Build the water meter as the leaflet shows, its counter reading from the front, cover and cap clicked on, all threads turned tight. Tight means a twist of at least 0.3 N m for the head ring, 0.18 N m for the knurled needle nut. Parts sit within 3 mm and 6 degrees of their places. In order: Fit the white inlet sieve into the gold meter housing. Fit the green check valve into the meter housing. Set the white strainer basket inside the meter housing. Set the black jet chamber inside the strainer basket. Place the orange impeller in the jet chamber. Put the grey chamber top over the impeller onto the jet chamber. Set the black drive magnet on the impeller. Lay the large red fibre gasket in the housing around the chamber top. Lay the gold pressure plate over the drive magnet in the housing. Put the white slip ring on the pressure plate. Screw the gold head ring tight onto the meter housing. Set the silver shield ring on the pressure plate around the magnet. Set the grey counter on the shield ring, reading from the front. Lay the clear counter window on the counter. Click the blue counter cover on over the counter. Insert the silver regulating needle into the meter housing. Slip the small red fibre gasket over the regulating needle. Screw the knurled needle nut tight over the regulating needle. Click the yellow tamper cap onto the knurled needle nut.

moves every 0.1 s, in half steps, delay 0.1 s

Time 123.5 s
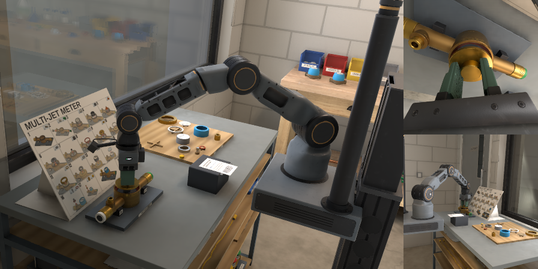C522 R462654509500600501476500597031e537569527

hold
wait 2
R500500500
R500506500
R500510500
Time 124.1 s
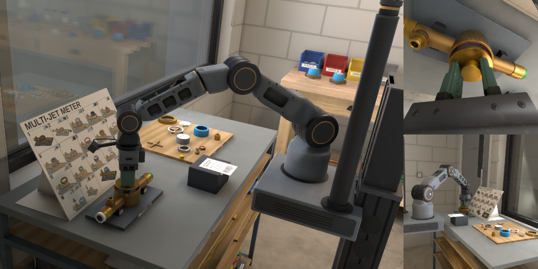C522 R462655509500600500476500597031e537569527

R499510502
R499510502
R500510500
R500510500
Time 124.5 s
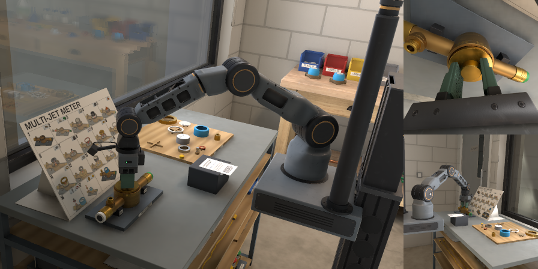C522 R462657509500600500476500597031e536570527

R500510500
R500510500
hold
hold
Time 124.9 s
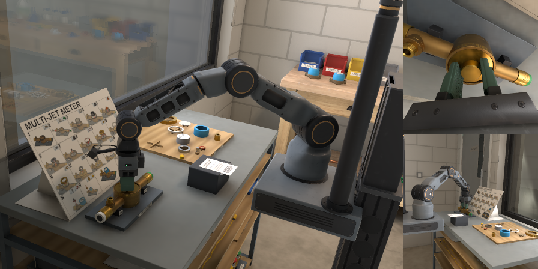C522 R462659509500600500476500597031e536571527

R500500500500498500510
R500502500500498500506
R500502500500500500500
hold
hold
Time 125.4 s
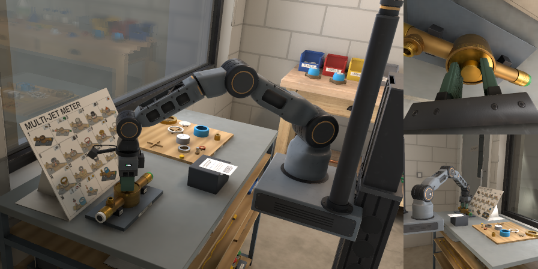C522 R462659509500600500476500597037e536571527

R500490500
R500474500
R505466524500502500500
R511472560500504500540
